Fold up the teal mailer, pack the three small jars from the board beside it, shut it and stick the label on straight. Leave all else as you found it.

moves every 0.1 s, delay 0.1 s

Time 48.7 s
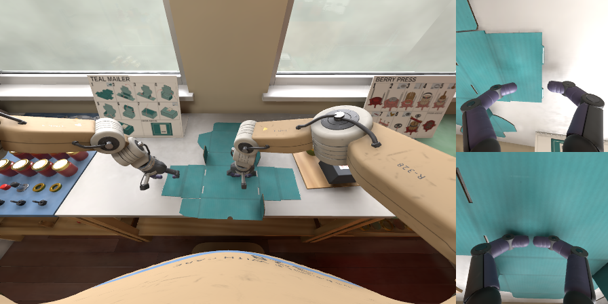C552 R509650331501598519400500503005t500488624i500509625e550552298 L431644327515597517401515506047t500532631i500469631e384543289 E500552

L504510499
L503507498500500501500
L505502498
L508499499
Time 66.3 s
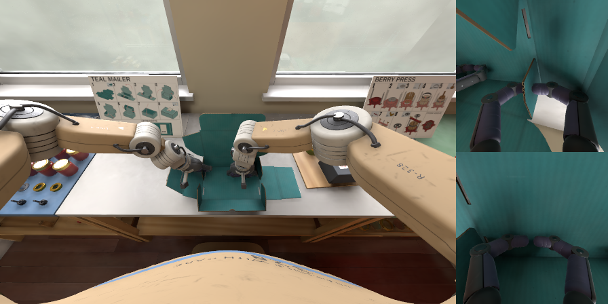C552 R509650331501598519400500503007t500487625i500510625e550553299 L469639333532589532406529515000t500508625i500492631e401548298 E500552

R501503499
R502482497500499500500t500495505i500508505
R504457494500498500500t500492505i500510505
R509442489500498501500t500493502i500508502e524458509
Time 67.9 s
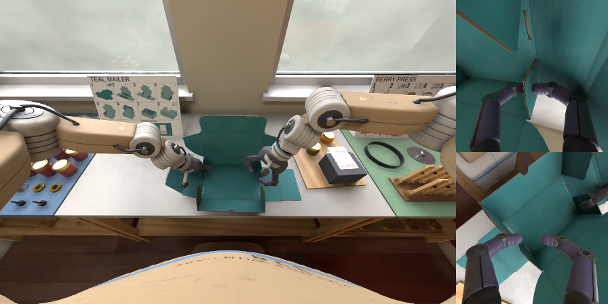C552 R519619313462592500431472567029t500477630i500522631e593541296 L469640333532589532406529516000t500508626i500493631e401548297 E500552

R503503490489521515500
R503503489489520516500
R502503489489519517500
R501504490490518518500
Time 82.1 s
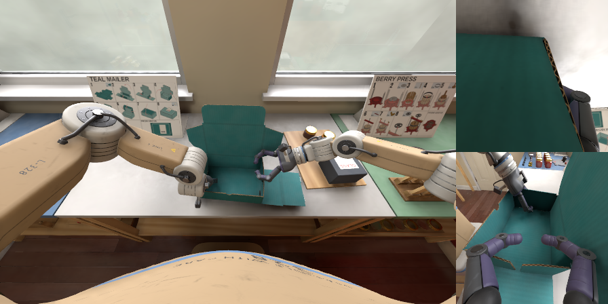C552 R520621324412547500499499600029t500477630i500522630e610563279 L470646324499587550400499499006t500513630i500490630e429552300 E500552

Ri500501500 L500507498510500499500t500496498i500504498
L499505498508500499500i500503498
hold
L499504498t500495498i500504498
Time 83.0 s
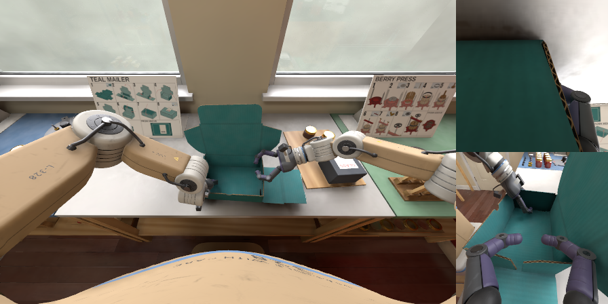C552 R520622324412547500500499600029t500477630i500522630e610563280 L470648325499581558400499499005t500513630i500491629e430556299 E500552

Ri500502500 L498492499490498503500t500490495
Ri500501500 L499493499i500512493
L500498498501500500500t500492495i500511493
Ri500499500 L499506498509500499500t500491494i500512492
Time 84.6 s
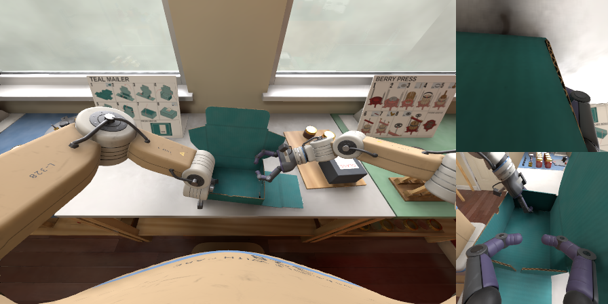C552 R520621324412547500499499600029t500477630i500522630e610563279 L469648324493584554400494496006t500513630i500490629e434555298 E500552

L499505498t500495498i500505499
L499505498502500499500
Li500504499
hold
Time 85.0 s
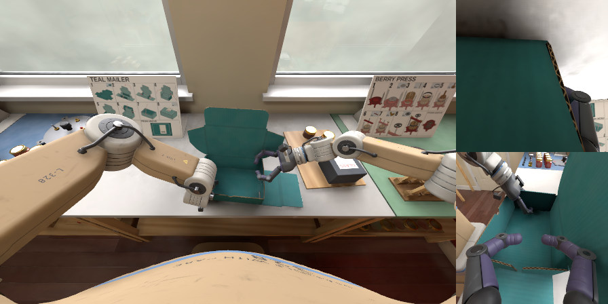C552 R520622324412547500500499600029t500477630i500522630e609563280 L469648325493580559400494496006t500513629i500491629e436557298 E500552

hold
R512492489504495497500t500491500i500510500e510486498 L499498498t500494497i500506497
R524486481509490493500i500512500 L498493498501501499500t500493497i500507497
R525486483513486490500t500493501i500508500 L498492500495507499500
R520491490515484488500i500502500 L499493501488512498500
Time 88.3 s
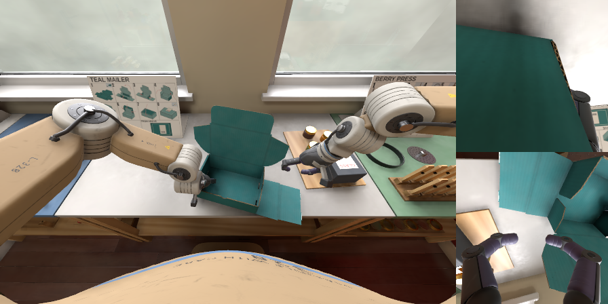C552 R550614316481596519402480504036t500473630i500526631e612529283 L467646324499587549400497505006t500513630i500490630e425550300 E500552

R447497507500498492500t500501500i500499499e434491534 L480500496500490500500
R449498506501498492500t500499500i500497500e432491526 L482500495500490500500
R449499506501498492500t500499500 L483500495500490500500
R448500507500498493500t500503500 L482500495500489500500t500495498i500506497
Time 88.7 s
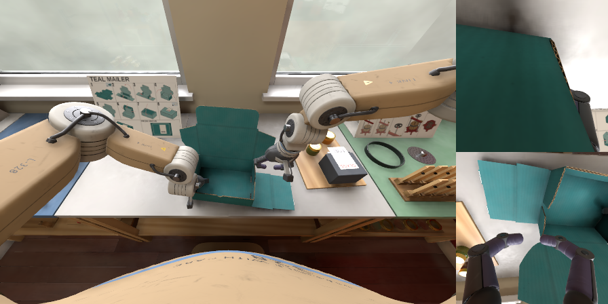C552 R528614319492598519400492502025t500478630i500519631e586525298 L459646323493587548401497490006t500513630i500490630e424552300 E500552

R449503508500499494500t500501500 L483500496500490501500t500497499i500503498
R452510509501499496500t500503499i500495498 L490500497500494501500t500497498
R455517509t500501500i500498499 Li500504498
R457521510501499500500t500503499i500495498 L500498499
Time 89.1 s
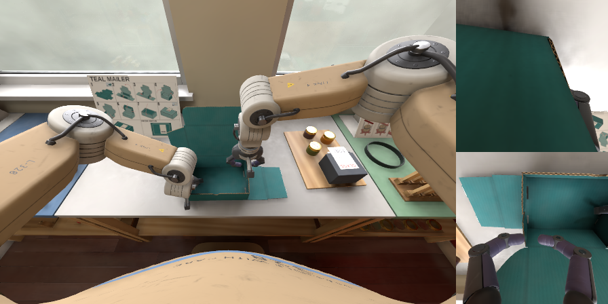C552 R507617324500598518400500500019t500481629i500516630e557527300 L454647322487587547402497479007t500513631i500489630e423553299 E500552

R461522510t500501501i500502501
R476513506
hold
R501500500
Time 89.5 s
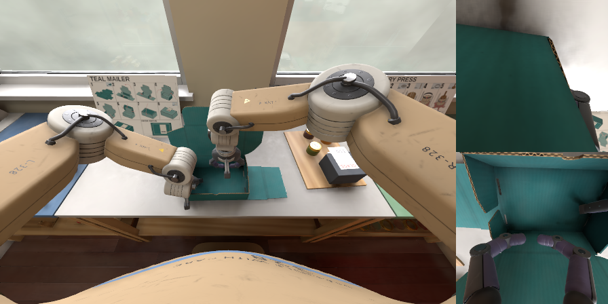C552 R494625327501598519400501500018t500482630i500516630e539534297 L454647322487587547402497479007t500513631i500489630e423553299 E500552

hold
R502499499
hold
hold
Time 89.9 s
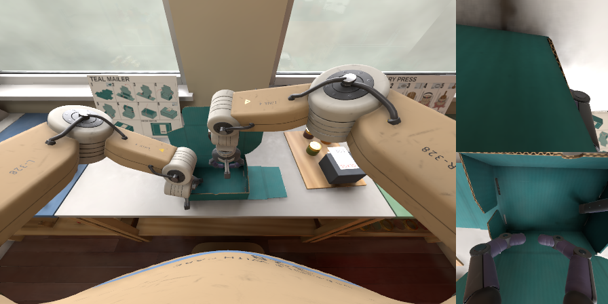C552 R494625327500598519400500499018t500482630i500517631e539534297 L454647322487587547402497479007t500513631i500489630e422553299 E500552

hold
R502499499
R503499499 L502498499e502497501
R503499498 Le503497501
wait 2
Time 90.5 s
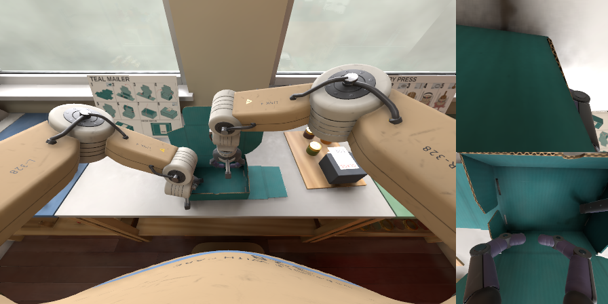C552 R494625327500598519400500499018t500482630i500517631e540534297 L454647322487587547402496479007t500513630i500489630e423553300 E500552

hold
Li500503498
Re500509501
Re503518501 Lt500498499
Re502520501
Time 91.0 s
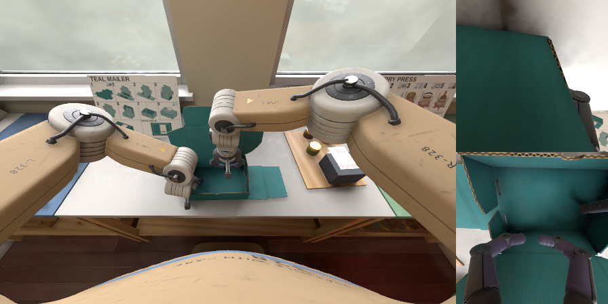C552 R494625327500598519400500499018t500482630i500517631e541536297 L454647322487587547402497479007t500513630i500489630e423553300 E500552

R501500499e503520499
R501514501e499520497
R500535504500498500500e492521494
R499545504e488524492
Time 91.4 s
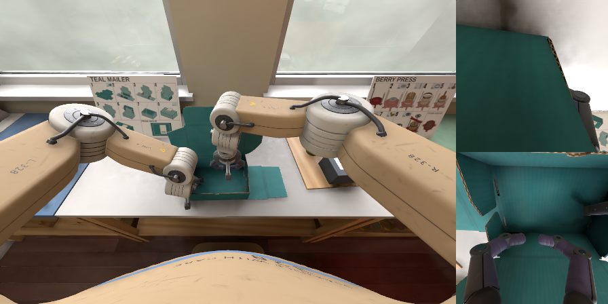C552 R494630328500598519400500499018t500482630i500517631e541545297 L454647322487587547402496479007t500513631i500489630e423553300 E500552

R500543501e490528490
R501534499e493525491
R501518499e496514494
R501505499
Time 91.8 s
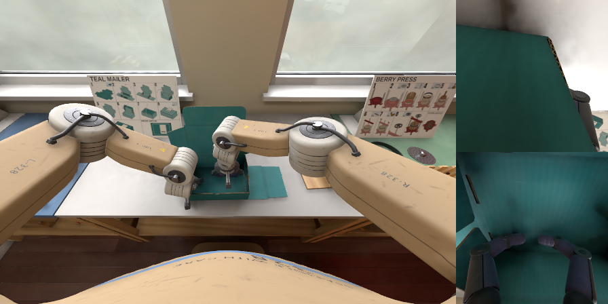C552 R494647329500598518400500498018t500482630i500517631e537555293 L454647322487587547402496479007t500513631i500489630e423552300 E500552

R500498499501500500500
hold
hold
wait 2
R505503498501499505500
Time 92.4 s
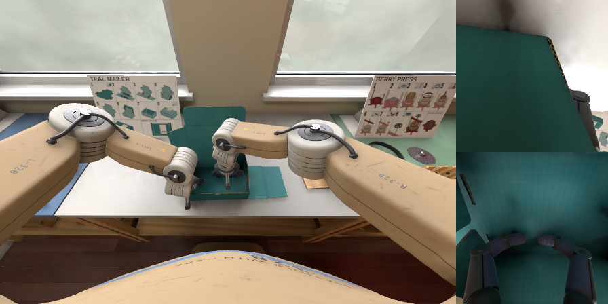C552 R494648329500598519400500498018t500482630i500517631e537556293 L454647322487587547402496479007t500513631i500489630e423552300 E500552

R507507498501499509500
R506509498501500507500
R503512498
R502511498 L501493499
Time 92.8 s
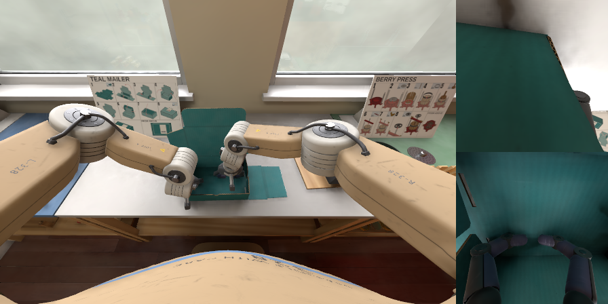C552 R495649329492597521400492497016t500485627i500517630e546558295 L454647322487587547402496479007t500513631i500490630e423553300 E500552

Rt500495505i500501502 L501490500500501500500t500496497
Rt500498504i500498501 L500491501499505500500i500503499
Rt500499503i500496500 L500495501499509500500
L500497501499512499500t500495497i500504498
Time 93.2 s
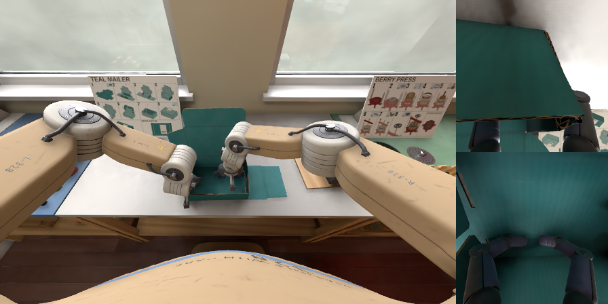C552 R495650330491597521400492497017t500485625i500518628e546559296 L454645323488588547402497482006t500513631i500490630e422551301 E500552

L500498501499511499500
R501509497 L500498501499507500500i500504498
hold
hold
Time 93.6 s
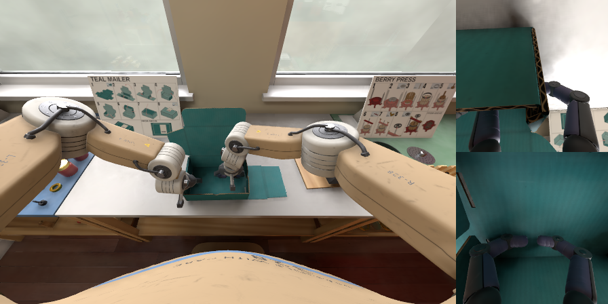C552 R495650330492597521400492497013t500486624i500515627e546559296 L454644323496588547400497497005t500512630i500490630e416549301 E500552

Rt500499504i500497501 L500501500501500500500i500506498
L500504499502500500500t500494496i500509495
Rt500500504 L500505499503499500500
L500506499504499500500t500494497
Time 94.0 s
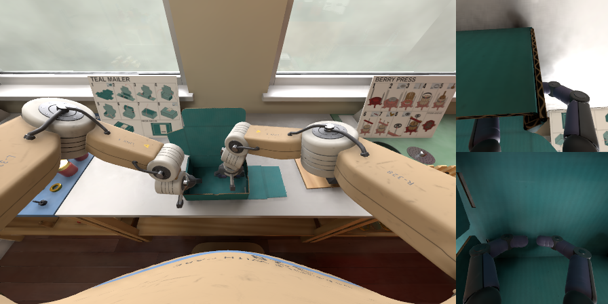C552 R495650330492597521400492497012t500486624i500514627e545559296 L454645323496588548400497497005t500511629i500490629e415550300 E500552

Rt500499505 L499508499505500500500i500508497
Ri500500502 L499510498506500500500
Rt500498505 L499510498506500501500
Rt500497505i500501502 L499510498505500501500
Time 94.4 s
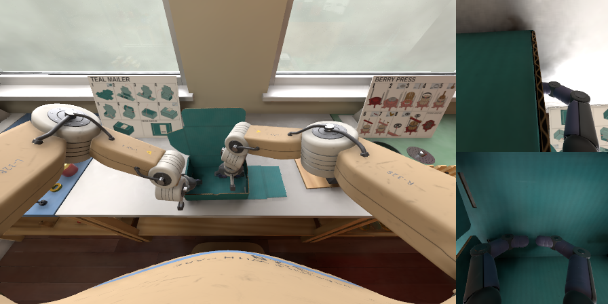C552 R495650330492597521400493497010t500487624i500513627e545559296 L454646324496584555400498497005t500511628i500490628e416553300 E500552

Ri500502503
Rt500496506
Ri500503503
hold
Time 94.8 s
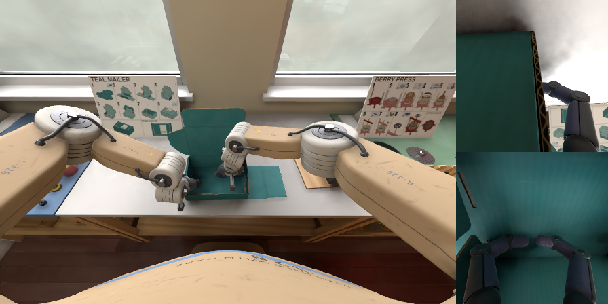C552 R495650330492597521400492497010t500487624i500513627e545559296 L454646324496583555400498497005t500511628i500490629e416553300 E500552

hold
hold
hold
L500499500500500500500
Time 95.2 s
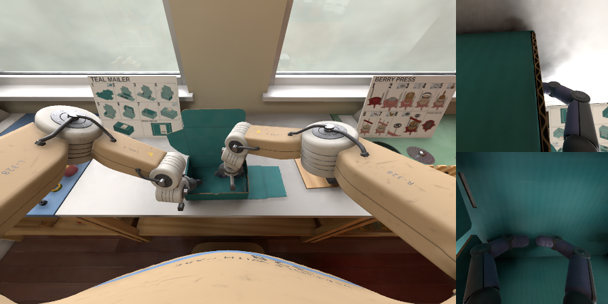C552 R495650330492597521400492497010t500487624i500513627e545559296 L454646324496583555400497497005t500511628i500490629e416553300 E500552

hold
L500501500
hold
L500499499500500500500
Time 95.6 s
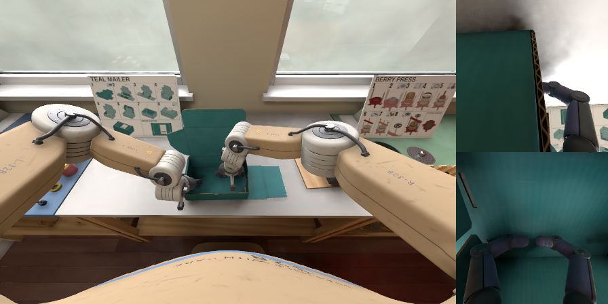C552 R496650330492598521400493497010t500487624i500513627e545559296 L454646324496584554400498497004t500511629i500490629e416553300 E500552

hold
hold
hold
hold
L500499499i500510495
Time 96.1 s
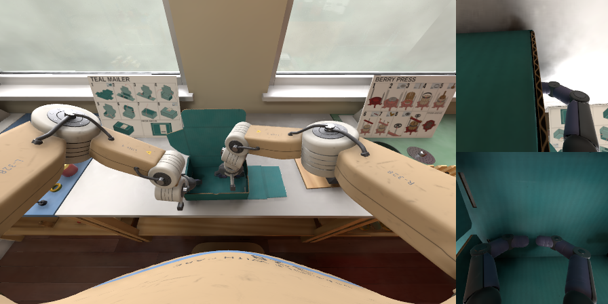C552 R496650330492597521400492497010t500487624i500513627e545559296 L454646323496584554400498497005t500511629i500490630e416553300 E500552

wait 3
R499495496t500495506i500504504 Lt500496498i500506497
R499485496t500492505i500509504 Lt500499500i500501500
R500486499t500486503i500513502 Lt500502500i500498500
R500493498t500486502i500514500 Lt500504500i500496500
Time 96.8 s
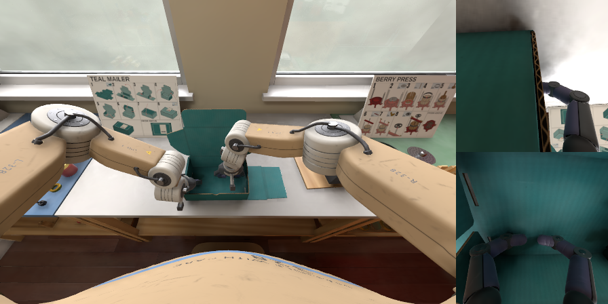C552 R495647329492598520400492497019t500482629i500517630e547557296 L454646323496584554400498497005t500511629i500489630e416552299 E500552

Rt500489502i500510500 Lt500506501i500494500
Li500494500
Li500496500
Lt500501500i500499500
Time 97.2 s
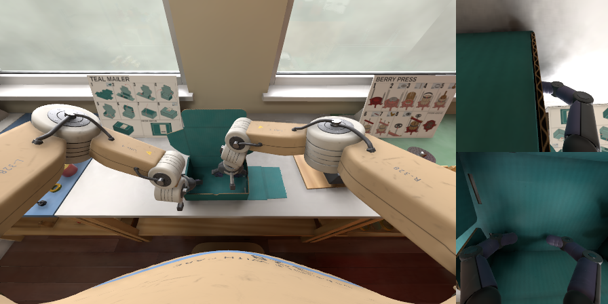C552 R495646328491597520400492497046t500468631i500530631e547556296 L454646323496584554400498497016t500517630i500484630e416552299 E500552

Rt500501499
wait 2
R500475498 L501493499497501499500
R501451498500500501500 L500485500494501499500
R507444498e514465510 L500471501491501499500
